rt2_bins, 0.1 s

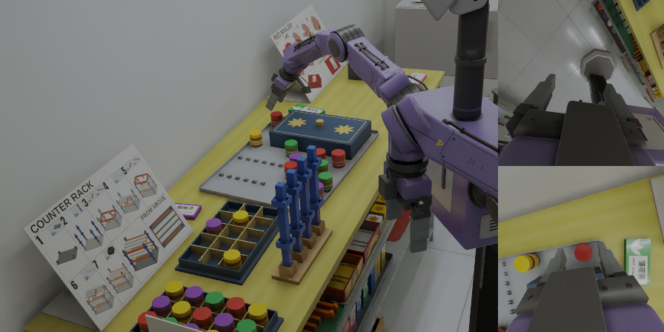R 292 -880 100, 36 -34 -87, -69 -73 0, 63. L 332 302 347, 0 0 -100, -1 -100 0, 94. Base. Camera 739 1169 1035, -14 -86 -49, -97 21 -11

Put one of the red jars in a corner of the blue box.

0 128 129 126 128 128 123 85 128 128 128 128 128 128 0 128 128 128
